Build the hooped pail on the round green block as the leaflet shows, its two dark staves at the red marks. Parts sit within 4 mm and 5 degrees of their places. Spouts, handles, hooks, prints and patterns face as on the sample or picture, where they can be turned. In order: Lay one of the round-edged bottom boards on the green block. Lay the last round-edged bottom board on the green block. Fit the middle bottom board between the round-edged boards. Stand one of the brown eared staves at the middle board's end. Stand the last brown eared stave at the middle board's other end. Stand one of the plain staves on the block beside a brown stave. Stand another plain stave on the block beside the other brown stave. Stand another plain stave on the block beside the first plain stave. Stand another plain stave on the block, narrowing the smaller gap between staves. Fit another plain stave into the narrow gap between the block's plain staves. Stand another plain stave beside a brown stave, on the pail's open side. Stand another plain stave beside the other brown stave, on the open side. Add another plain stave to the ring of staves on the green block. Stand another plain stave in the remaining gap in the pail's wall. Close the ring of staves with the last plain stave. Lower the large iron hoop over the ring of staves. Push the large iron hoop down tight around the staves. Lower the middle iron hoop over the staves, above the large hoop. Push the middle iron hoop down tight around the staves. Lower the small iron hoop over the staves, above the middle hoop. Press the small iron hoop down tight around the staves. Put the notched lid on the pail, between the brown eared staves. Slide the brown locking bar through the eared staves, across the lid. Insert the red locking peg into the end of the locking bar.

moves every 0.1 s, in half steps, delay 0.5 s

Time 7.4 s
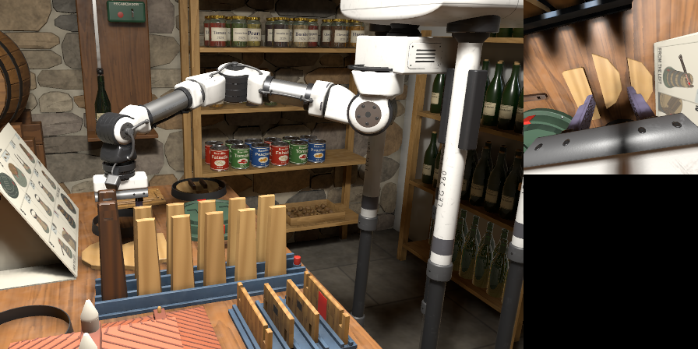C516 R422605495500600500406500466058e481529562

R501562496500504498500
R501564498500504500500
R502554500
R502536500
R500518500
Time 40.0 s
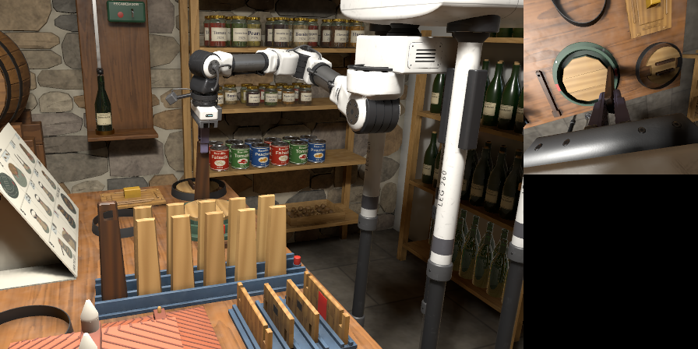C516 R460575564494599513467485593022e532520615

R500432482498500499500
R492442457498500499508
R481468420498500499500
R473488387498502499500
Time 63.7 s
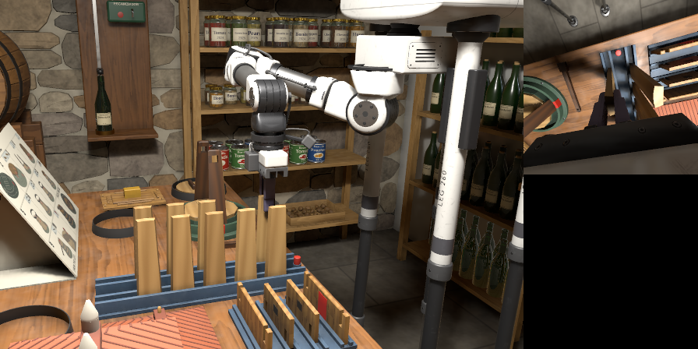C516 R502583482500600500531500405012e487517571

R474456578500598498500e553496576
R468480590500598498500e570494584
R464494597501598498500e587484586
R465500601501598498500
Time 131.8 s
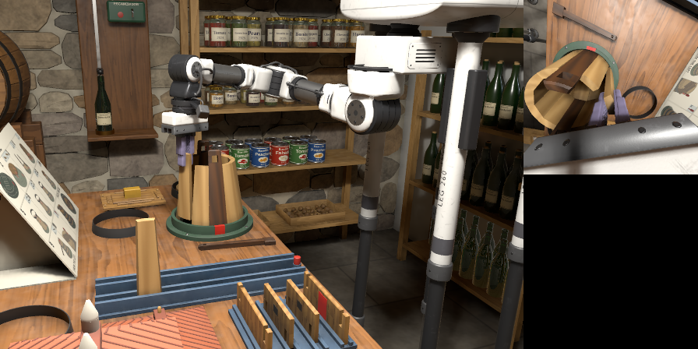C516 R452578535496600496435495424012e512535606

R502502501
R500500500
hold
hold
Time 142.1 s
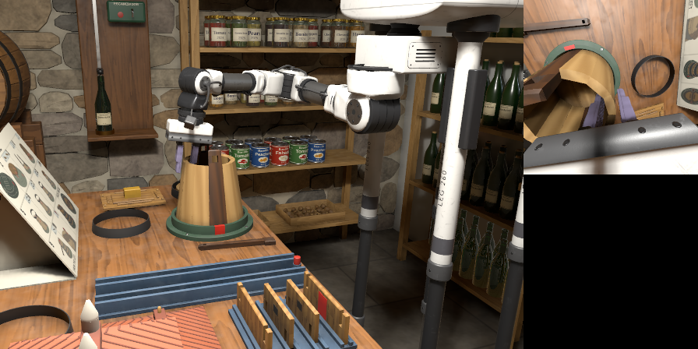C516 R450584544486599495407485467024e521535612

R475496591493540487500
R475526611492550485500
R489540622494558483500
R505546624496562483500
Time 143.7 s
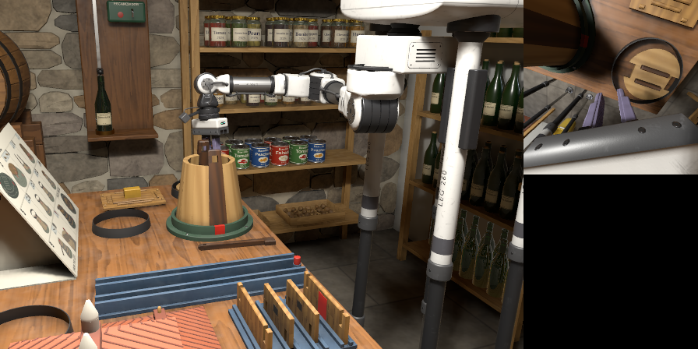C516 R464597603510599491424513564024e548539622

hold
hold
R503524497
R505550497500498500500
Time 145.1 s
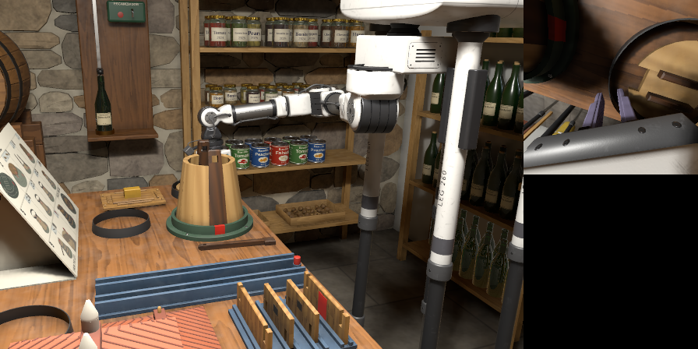C516 R466618602510599491424513564024e549550622

hold
hold
hold
hold
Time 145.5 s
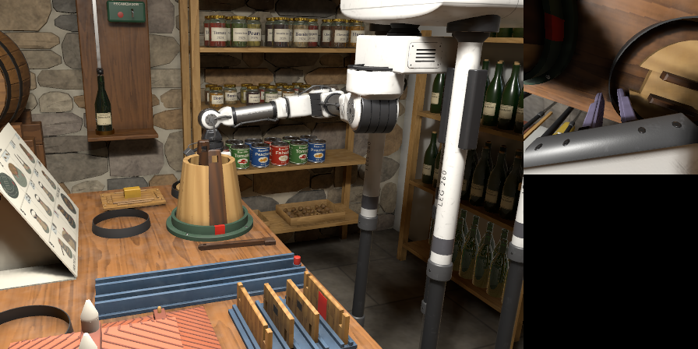C516 R466619602510599491424513564016e549550622

hold
R500478500
R500452500
R500428500e505468503
R500414500500496500500e500462502
R500398500500488500500e500454500
R500386500500480502500
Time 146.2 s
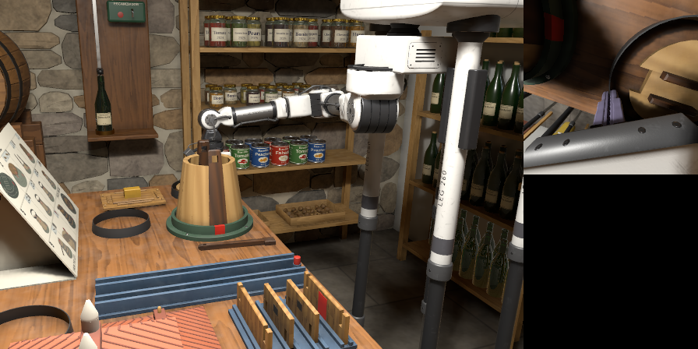C516 R466619602510599491424514564002e549549622

R500378500500474502500
R501376498500470502500
R506376484500466502500e501410487
R515382468502460501500e504410485
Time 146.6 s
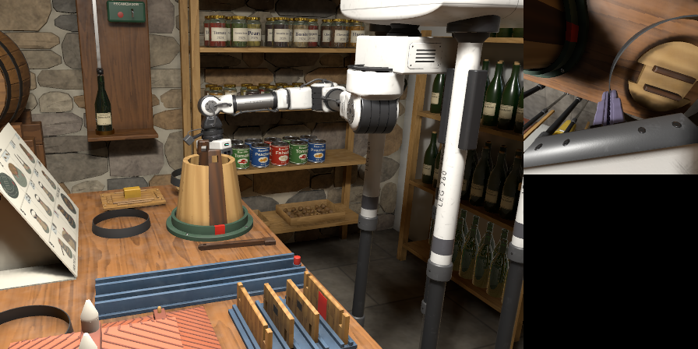C516 R466604602510599491423514563002e549542623

R527400440502452500500e505434486
R537426415500446500500e502464491
R543456397500446500500e501478494
R547474388500448500500e492484494
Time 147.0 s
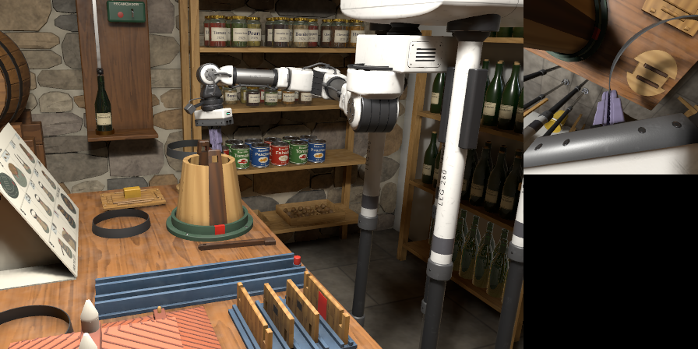C516 R466579601510599493412512547002e549527622

R550486383500450498500
R549492387500452498500
R542496403500458498500
R533500424500466498500
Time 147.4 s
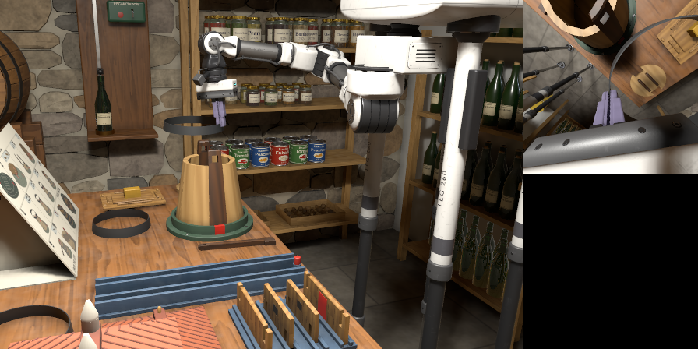C516 R472561588511599499402512514002e549517619

R520510454498478499500
R507518480498488499500
R501514496
R500506498
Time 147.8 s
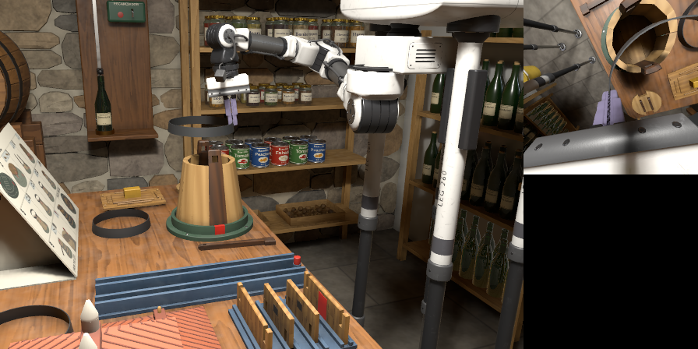C516 R482558565512599504403513480002e545515618

hold
hold
hold
R498522500499500502500
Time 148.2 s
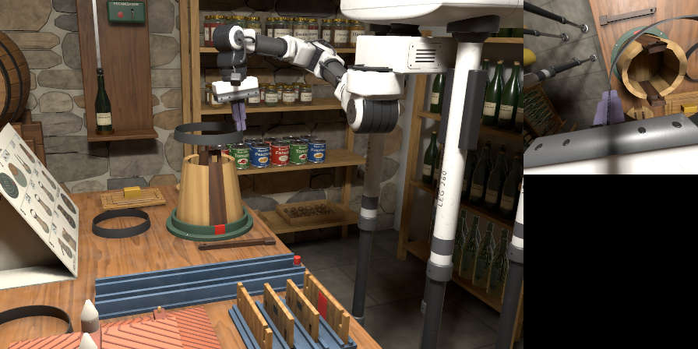C516 R486560557513599505407514466002e542516617

R498548500499500504500
R500570500499500506500
R500576500499500506500
R500572500497500505500
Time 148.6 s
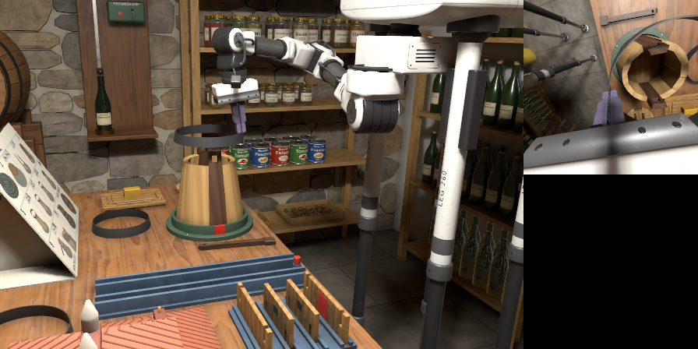C516 R486560557513599505407514466002e542516617

R500562500497502505500
R500546500
R500532500
R500516498
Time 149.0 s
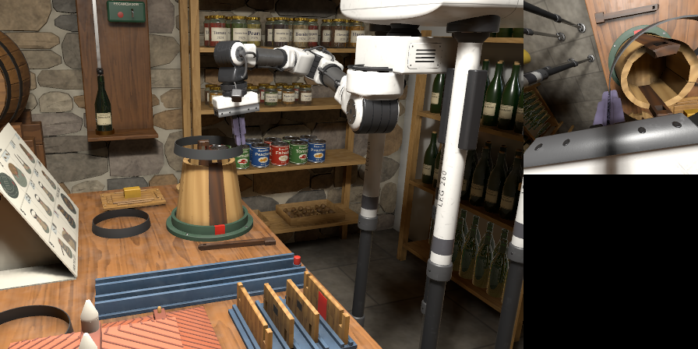C516 R486573557510599505407511466002e543523619

R500506500500498500510
R500500500500498500506
hold
hold
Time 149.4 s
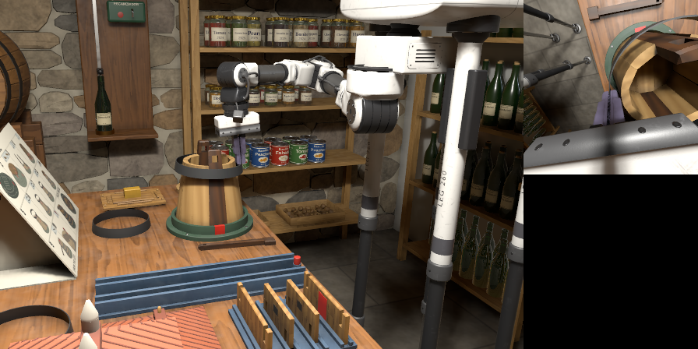C516 R485583557508600503406509467002e543529620

hold
hold
hold
hold
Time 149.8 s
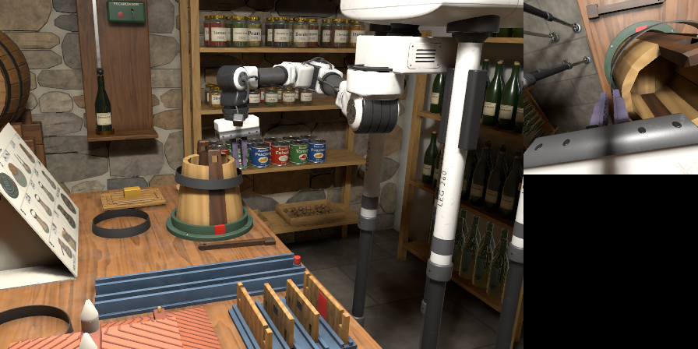C516 R485584557508600503406509466012e543529620

R500474500
R498450500500502500500
R492438500500510500500
R479444499502520500494
R450456498503546495500
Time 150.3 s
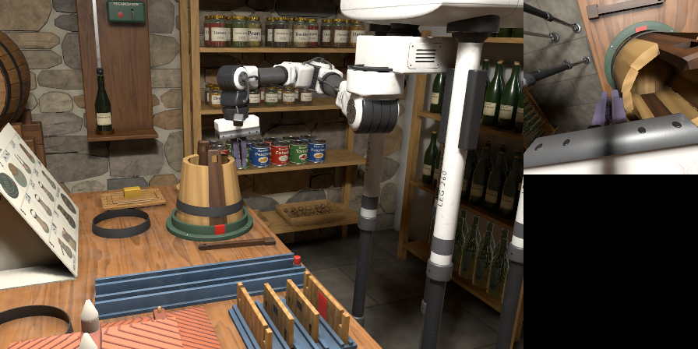C516 R485584557508600503406509466006e543529620

R420464495504572493500
R400468494508590492500
R393468493510596491500e421444445
R393472493512598491500
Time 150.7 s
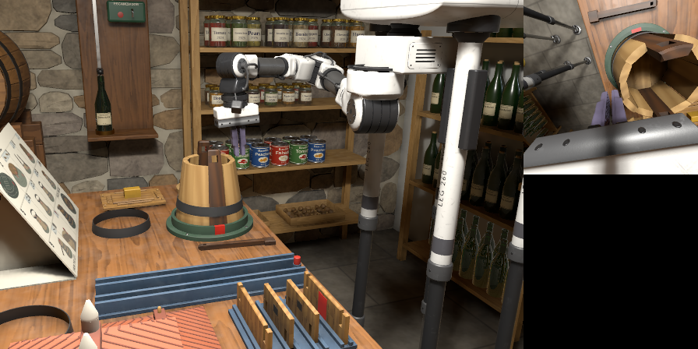C516 R484573557508600503404509472006e542523619

R398480494514598490500
R408502496516596490500
R421524497516594490500
R442548498517584492500
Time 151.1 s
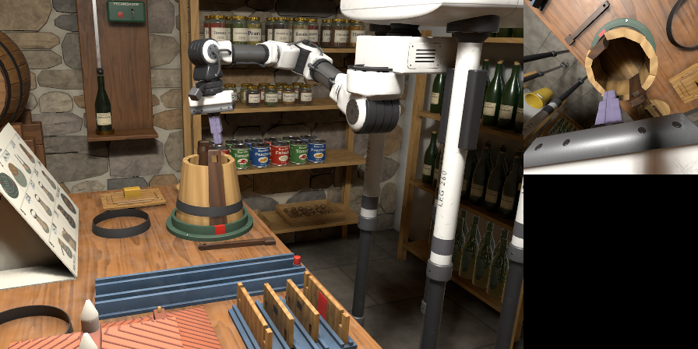C516 R465566556516599501405515529000e528513611

R462566497517572492500
R481576498515558492500
R492580500511550493500
R498580500509542496500
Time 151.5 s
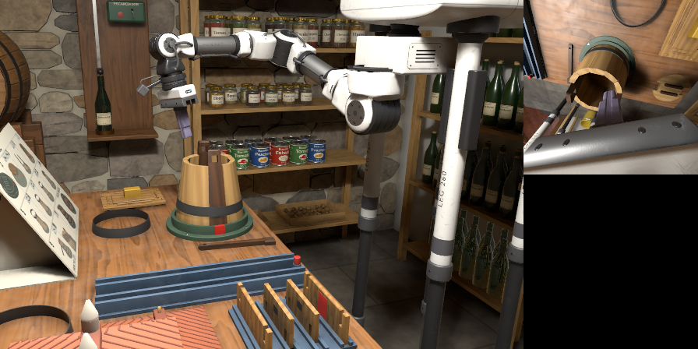C516 R447565554523597498446515583000e513509599

R500580500509540496500
R502576500509536496500
R502570500509532494500
R504560499505520497500
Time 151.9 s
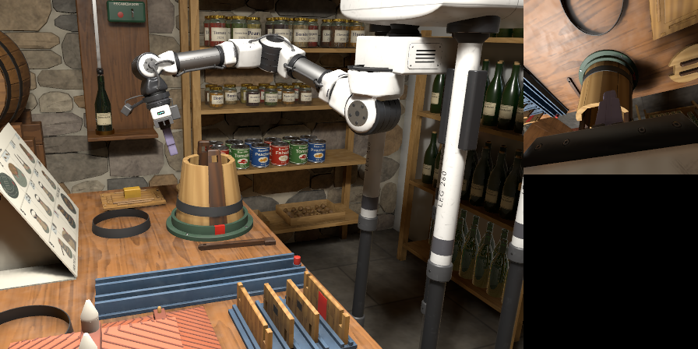C516 R441579554527596496488508599000e506513596

R504548499
R504534499500502500500
R502524500
R498520500
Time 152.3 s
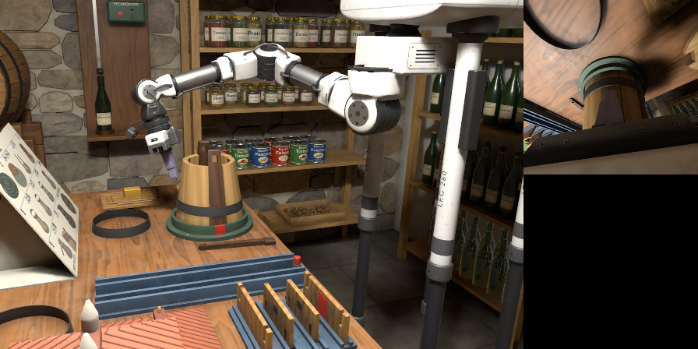C516 R441595554530595494514501599000e504519595

R498520500
R498522500
R498526499
R498524499
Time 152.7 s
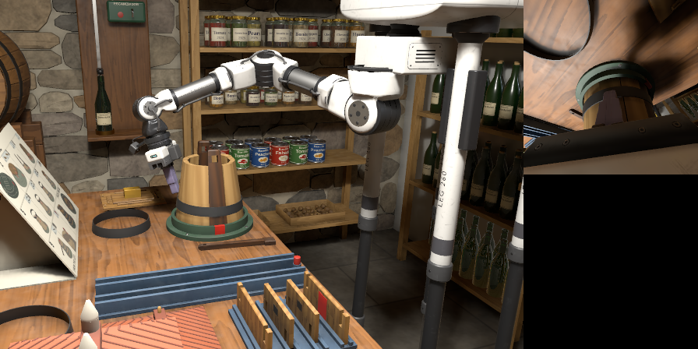C516 R442603554530595494518500598000e503523596

hold
hold
R501506498500500502500
hold
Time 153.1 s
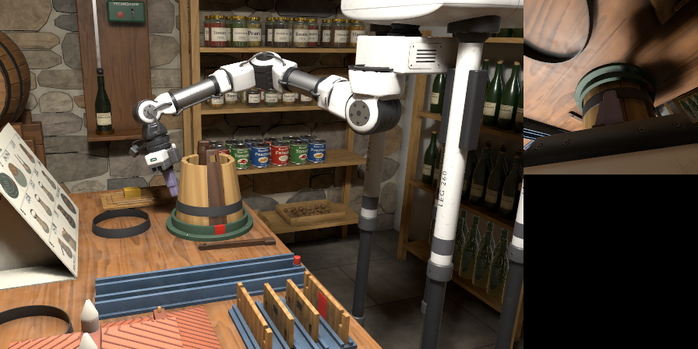C516 R442604554530595494518500598000e502524595

hold
R500494498
R498484499
R496478499
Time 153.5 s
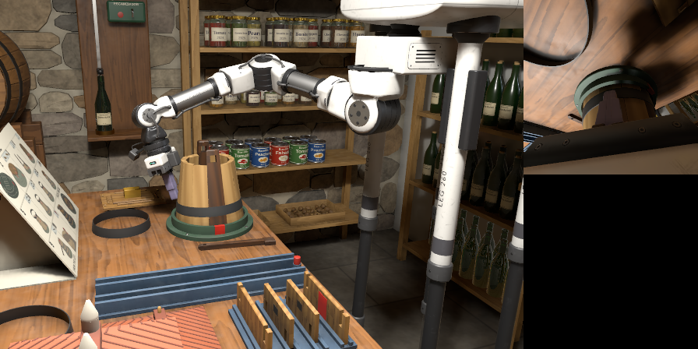C516 R441606554530595494518500598000e502525595

R496478501
R498486500
hold
hold
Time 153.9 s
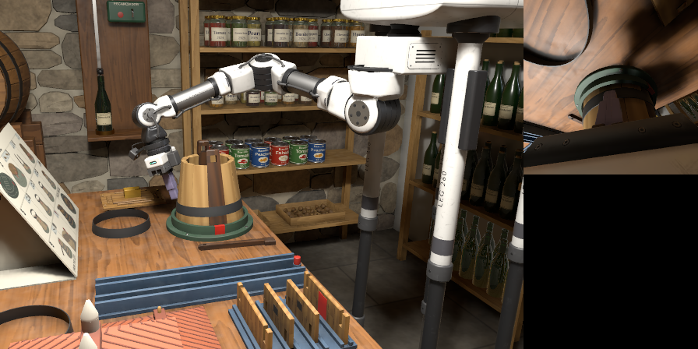C516 R441605554530595494518500598000e502524595

hold
hold
R496478501498494500500
R494450499499484502500
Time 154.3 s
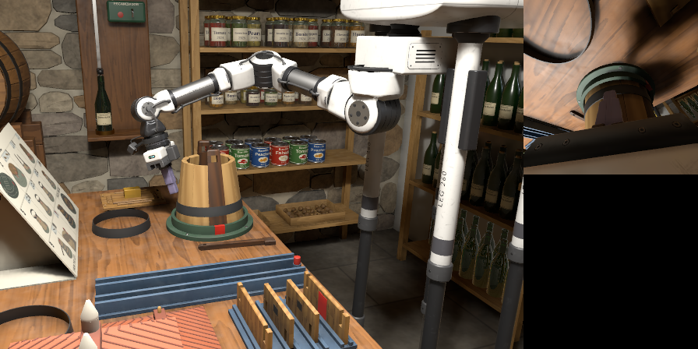C516 R441602554530595494518500598000e502523595

R495414495496466507500
R502394483495446512500
R508396457493428514500
R516416430496414515500e503468489
R527448407497408513500e491494488
R538472400498408511500e486500485
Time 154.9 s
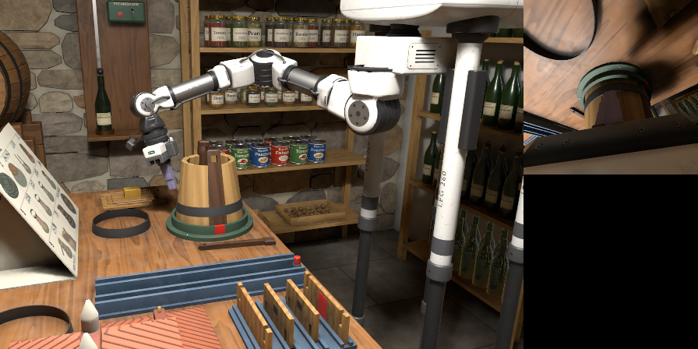C516 R440596554529596496511501599000e503518595

R559486414502408508500e493494489
R579490436506408507500
R599498466509408504500
R605510485511410502500
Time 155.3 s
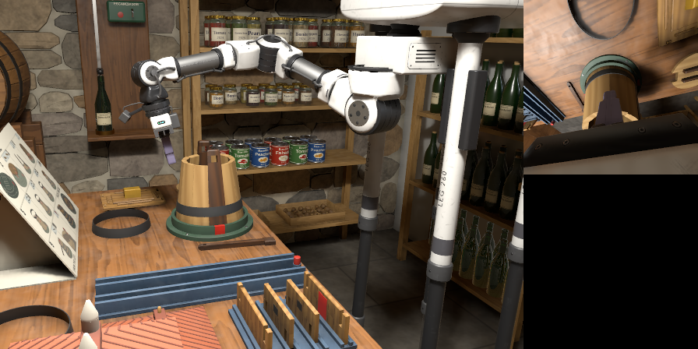C516 R442576544519598505459503591000e504511593

R588532497512420499500
R562554499512432497500
R535570502511446495500
R521574501509454496500
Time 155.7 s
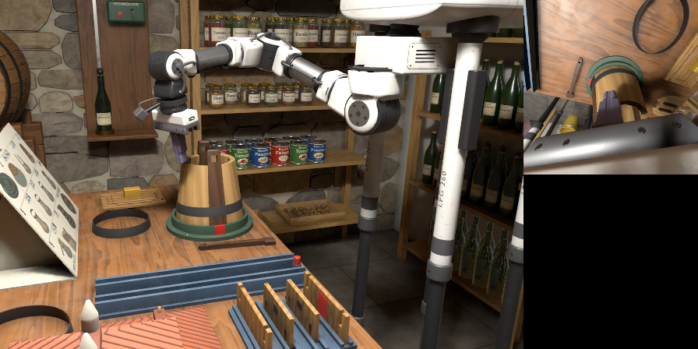C516 R455573528506599516412497547000e505509592

R511574502509462496500
R504572501507468496500
R499564502506480499500
R497552505502488500500
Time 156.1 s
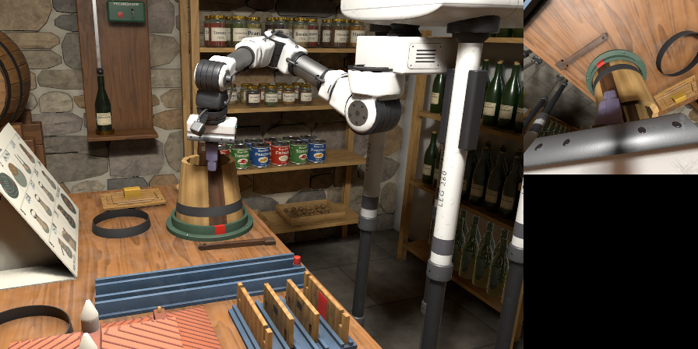C516 R471581527495597525400496495000e507511595

R499538504
R500530502
R500524498
R500520498
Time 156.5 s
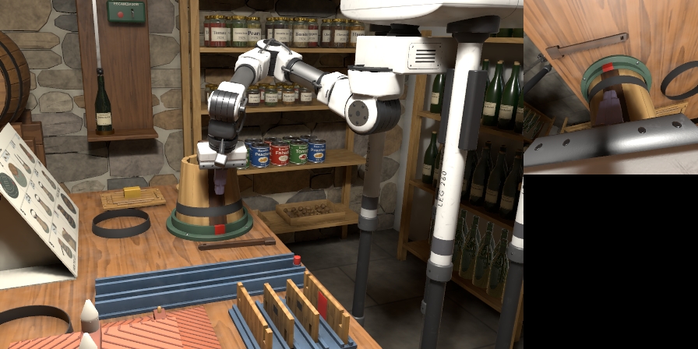C516 R473596527490595529405500469000e503517594

R500522498
R500528498
R496518499
hold
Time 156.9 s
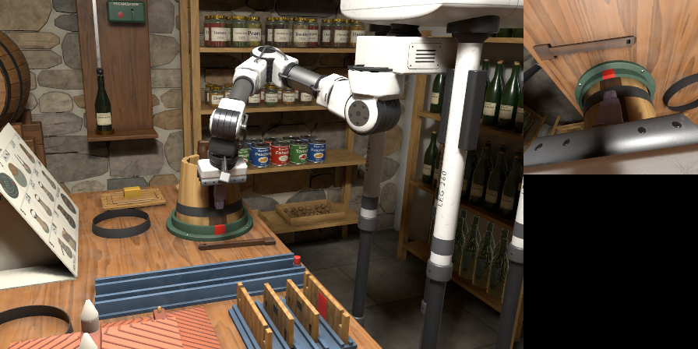C516 R473603528489595529406500466000e502520594

hold
R496518499
R496522499
hold
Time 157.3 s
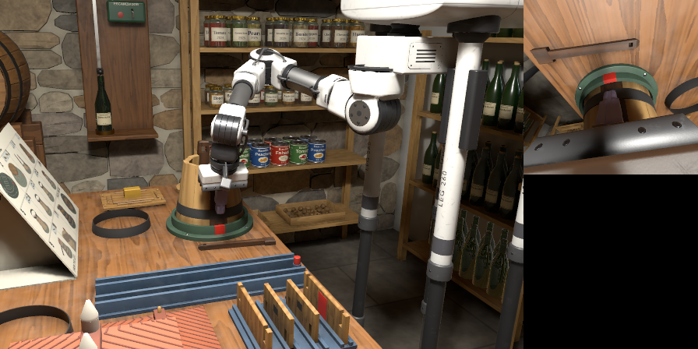C516 R473605528489595530406500466000e501521593

hold
hold
R496504499
R498490499
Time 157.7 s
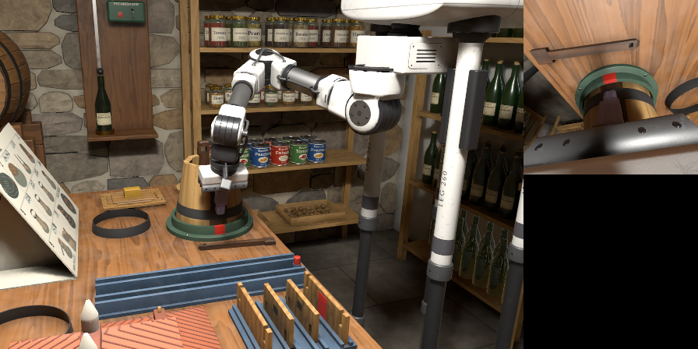C516 R473606527489595530406500466000e500521593

R497480497
R501474498
R501482498
R500494500
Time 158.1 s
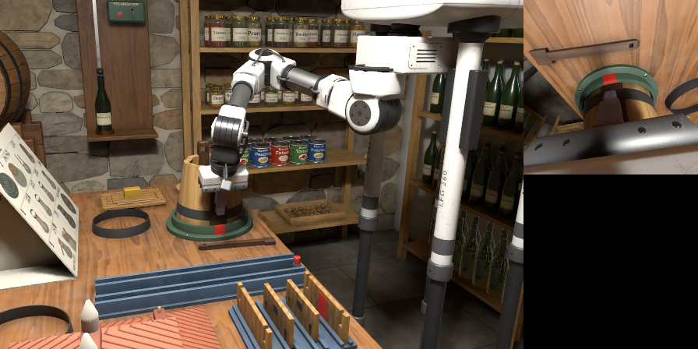C516 R473606527489595530406500466000e500521593

hold
hold
hold
hold
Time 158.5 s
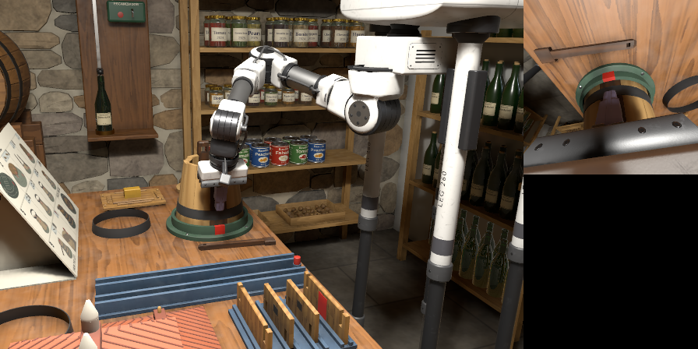C516 R473602527489595529406500466000e501519593

R497490486500500500526
R492478467
R480478433496500499500
R469484405493500496500
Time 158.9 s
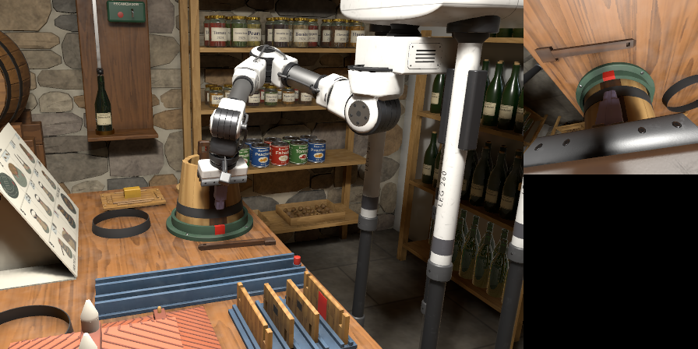C516 R473602527489595529406500466000e502519593

R459490382488500495500
R455488373489500497500
R454488369489500497500
R454488369489500497500
R452488370487500497500
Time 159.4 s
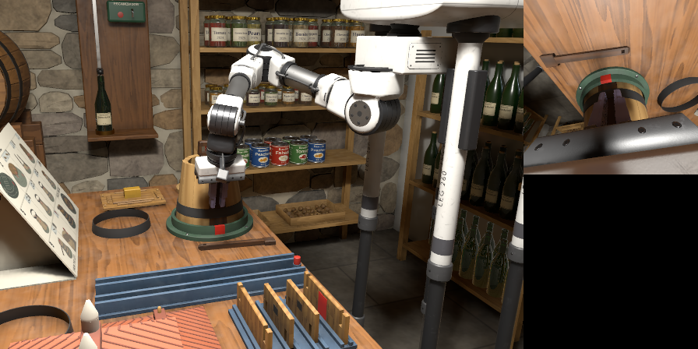C516 R470598518490596527406500466026e495519585

R452488370487498497500
R452488370487498497500
R452486370487500497500
R452486370487500497500
